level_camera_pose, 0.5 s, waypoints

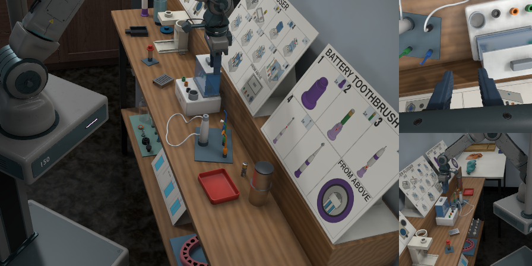R 113 819 1337, 7 100 3, -21 -1 98, 33. Base. Camera 1811, 5 63 78, 100 -8 0
R528705584507600503479499598033 B500500500

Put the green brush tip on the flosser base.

R537718551504600500500500600027
